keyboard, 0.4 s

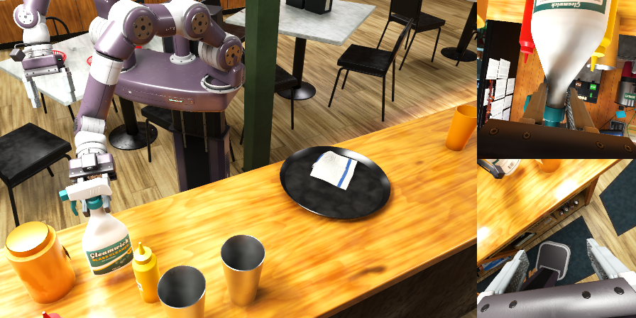R -523 540 942, 15 92 -37, -99 14 -5, 94. L -309 597 578, 26 34 -90, 96 -1 27, 33. Camera 1802, 0 62 78, 100 0 0

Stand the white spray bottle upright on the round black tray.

L> d65 w27 q1 x33
